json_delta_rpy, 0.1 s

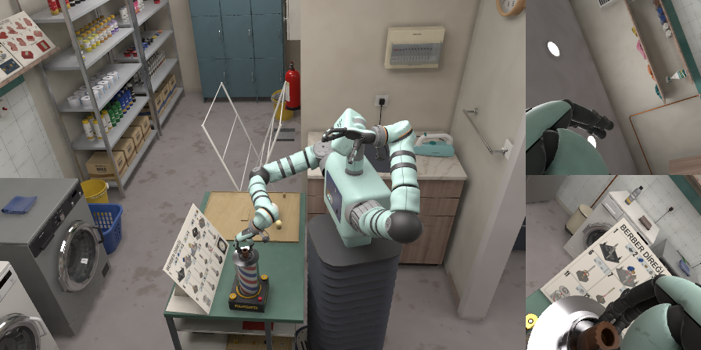R 440 33 1150, 0 0 -100, 97 -26 0, 23, tips 12 20 105, 20 56 106, 5 56 106. L 156 257 1711, 81 54 -21, -58 69 -44, 81, tips 13 10 103, 18 -89 104, 3 -90 105. Base. Camera 511 1226 2340, -11 -81 -57, -98 18 -6

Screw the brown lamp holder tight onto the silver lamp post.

{"right": {"position": {"x": -0.1, "y": 0.1, "z": -0.3}, "grip": 0.33, "thumb": {"thumb_x": -0.2, "thumb_y": -1.2, "thumb_z": 0.0}, "index": {"index_x": 0.3, "index_y": 2.5, "index_z": 0.1}, "middle": {"middle_x": 0.0, "middle_y": 1.2, "middle_z": 0.1}}, "left": {"position": {"x": 0.1, "y": 0.4, "z": -0.1}}}
